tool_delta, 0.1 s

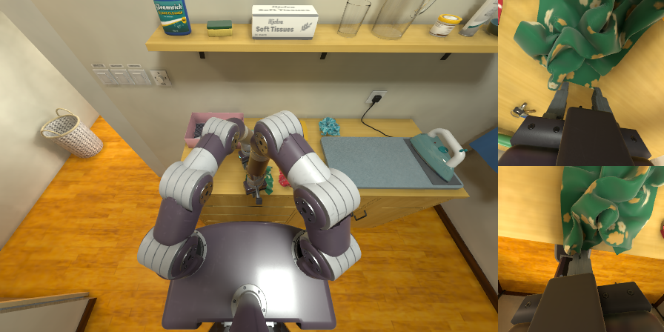R 26 763 325, 0 100 0, 94 0 33, 2. L 1 762 496, 2 100 1, -89 3 -46, 46. Base. Head 0 57. Camera 1673, 0 84 54, 100 0 0

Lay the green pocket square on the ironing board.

R500500500500500500498 L501501501500500502500 B500500500
